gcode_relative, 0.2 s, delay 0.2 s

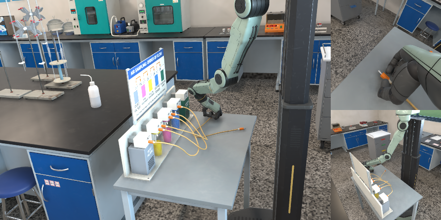R 322 -436 2, 15 -24 -96, -99 -1 -16, 9, tips 22 36 128, 24 76 130, 8 53 88, -14 48 79. Base. Camera 72 1459 895, 26 -88 -39, -97 -25 -9

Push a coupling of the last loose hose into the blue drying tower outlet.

G91 G1 X0.1 Y0.1 Z-0.4 A0.0 B0.0 C0.0 S3.2
M100 (thumb) -0.7 0.8 2.0
M100 (index) -0.1 -2.2 2.1
M100 (middle) 0.0 0.1 2.2
M100 (ring) 0.8 0.0 2.2
